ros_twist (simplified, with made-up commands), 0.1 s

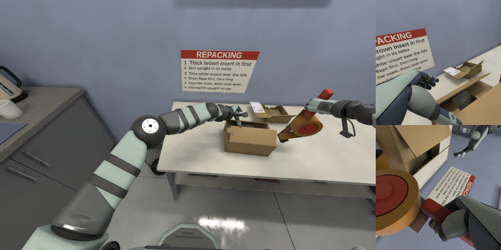R 617 -549 285, 73 -46 -51, 49 87 -9, 0, tips 14 35 101, 14 44 103, 4 27 90, -7 21 80. L 618 -248 208, 3 -64 -77, -97 18 -19, 81, tips 13 9 104, 18 -88 105, 3 -87 105, -11 -88 102. Base. Head 2 46. Camera 136 -1 647, 69 3 -72, 4 -100 0

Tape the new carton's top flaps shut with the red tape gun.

right_twist: {linear: {x: 0.001, y: 0.010, z: 0.003}, angular: {x: 0.00, y: 0.00, z: 0.00}}
right_gripper: {position: 0.000}
right_thumb: {thumb_x: 0.000, thumb_y: 0.000, thumb_z: 0.000}
right_index: {index_x: 0.000, index_y: 0.000, index_z: 0.000}
right_middle: {middle_x: 0.000, middle_y: 0.000, middle_z: 0.000}
right_ring: {ring_x: 0.000, ring_y: 0.000, ring_z: 0.000}
left_twist: {linear: {x: 0.000, y: 0.015, z: -0.001}, angular: {x: 0.00, y: 0.00, z: 0.00}}
left_gripper: {position: 0.081}
left_thumb: {thumb_x: 0.000, thumb_y: 0.000, thumb_z: 0.000}
left_index: {index_x: 0.000, index_y: 0.000, index_z: 0.000}
left_middle: {middle_x: 0.000, middle_y: 0.000, middle_z: 0.000}
left_ring: {ring_x: 0.000, ring_y: 0.000, ring_z: 0.000}
cmd_vel: {linear: {x: 0.000, y: 0.000}, angular: {z: 0.00}}
head: {pan: 0.00, tilt: 0.00}
